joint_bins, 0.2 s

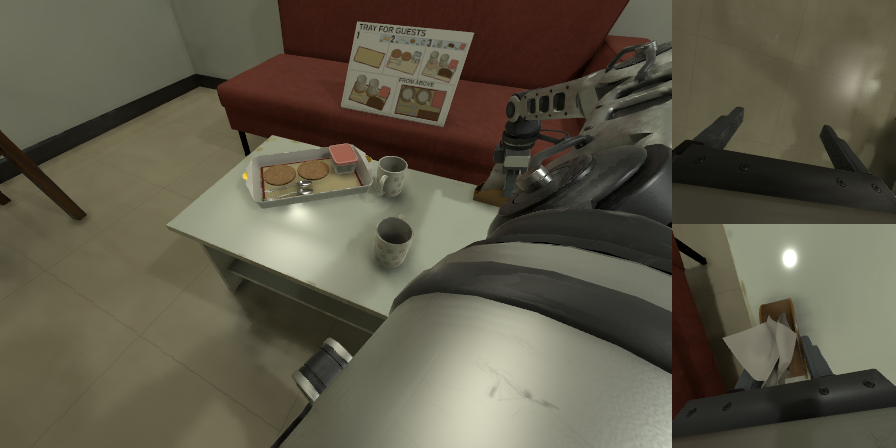R joints 25 93 -69 49 108 -67 114, 149 -755 56, -24 -9 -97, -34 94 0, 46. L joints 39 96 -40 67 97 -75 -7, 350 685 208, 25 8 -97, 34 -94 1, 107. Torso joints 32. Base. Head -45 48. Camera 96 -56 500, 47 -47 -74, -71 -71 0

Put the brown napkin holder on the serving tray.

129 132 129 132 127 126 129 98 128 128 128 128 128 128 128 247 128 128 128 128 128 128
